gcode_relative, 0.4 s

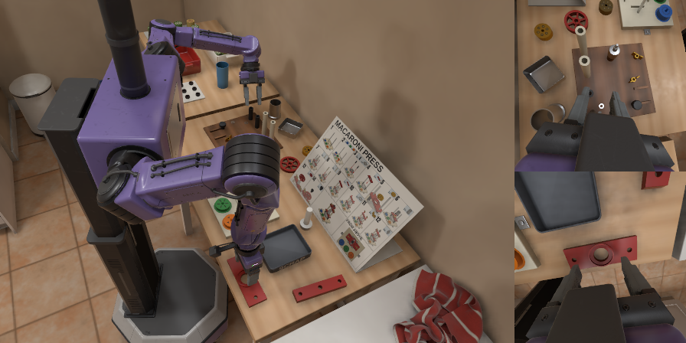R 317 -213 849, 0 0 -100, 40 -92 0, 75. L 351 486 916, 8 -54 -84, -99 -15 1, 40. Base. Camera 287 -721 1825, 6 67 -74, 100 -3 5

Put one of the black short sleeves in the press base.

T2 G91 G1 X-7.3 Y55.7 Z-26.9 A-4.9 B-0.7 C-0.2 S39.7
